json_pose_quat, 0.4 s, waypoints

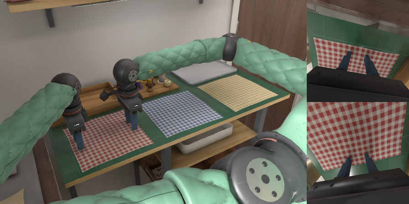R 580 274 16, 0 0 -100, 100 -1 0, 40. L 577 473 18, 0 0 -100, 100 -1 0, 40. Base. Camera -142 564 574, 75 -40 -52, -49 -87 -4
{"right": {"position": [0.580, 0.274, 0.016], "rotation": [0.001, 0.712, 0.703, 0.000], "gripper": 0.040}, "left": {"position": [0.577, 0.473, 0.018], "rotation": [0.001, -0.711, -0.703, -0.001], "gripper": 0.040}, "base": [0.000, 0.000, 0.000]}

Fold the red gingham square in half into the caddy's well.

{"right": {"position": [0.579, 0.274, 0.014]}, "left": {"position": [0.577, 0.473, 0.015]}}
